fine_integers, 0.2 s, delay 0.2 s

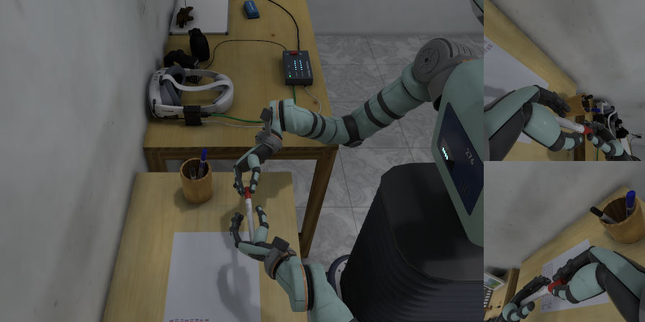R 532 -10 173, -1 100 -8, 82 -4 -57, 4, tips 11 29 105, 20 45 106, 6 47 105. L 530 53 171, 6 -100 2, -82 -3 57, 36, tips 13 -15 104, 20 -63 105, 6 -63 105. Camera 540 479 843, 0 -65 -76, -100 0 -1
53219,-980,17268,-15086,-7903,-7190,363,1102,2945,10463,2044,4458,10593,569,4677,10515,52968,5299,17118,14421,-7018,8039,3557,1283,-1509,10434,1951,-6338,10526,557,-6314,10548

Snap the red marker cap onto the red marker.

53218,-962,17273,-15083,-7900,-7192,0,1398,4143,10064,1801,3651,10288,537,4191,10276,52652,9852,16775,14416,-7014,8040,3556,1294,-1520,10436,1947,-6346,10523,561,-6322,10544
